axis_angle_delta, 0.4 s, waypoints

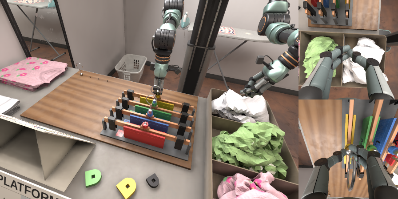R 598 -167 964, 0 0 -100, 99 11 0, 5, tips 0 -12 144, 12 9 146, -12 11 146. L 587 181 1046, 1 -42 -91, -100 0 -1, 0, tips 0 6 144, 12 -3 146, -12 -3 146. Base. Camera 1177 -65 1397, -74 -18 -64, -29 95 6

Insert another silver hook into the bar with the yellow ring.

right position: 0.0 0.2 -0.1; rotation: 0.00 0.00 -1.00 48.1; gripper: 0.0; thumb: 0.0 1.2 -0.5; index: 0.0 -1.0 -0.4; middle: 0.0 -1.0 -0.4
left position: 0.0 0.0 0.0; thumb: 0.0 0.0 0.0; index: 0.0 0.1 0.0; middle: 0.0 0.1 0.0
base: 0.0 0.0 0.0
